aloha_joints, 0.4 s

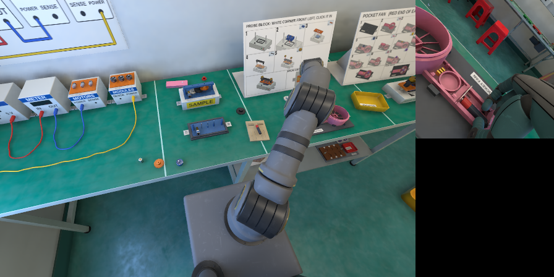R joints 42 51 1 62 -25 91 142, 357 -370 16, 5 -4 -100, -100 -5 -4, 7, tips 15 24 91, 15 51 92, 5 37 56. Torso joints 443. Base. Camera 7 142 602, 52 -12 -84, -23 -97 0
[0.728, 0.895, 0.013, 1.088, -0.439, 1.594, 2.479, 0.09, 0.015, 0.024, 0.091, 0.015, 0.051, 0.092, 0.005, 0.037, 0.056, 0.443, 0.000, 0.000, 0.000]

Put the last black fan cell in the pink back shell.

[0.727, 0.885, 0.012, 1.084, -0.439, 1.606, 2.472, 0.08, 0.014, 0.025, 0.090, 0.015, 0.054, 0.092, 0.005, 0.037, 0.061, 0.443, 0.000, 0.000, 0.000]
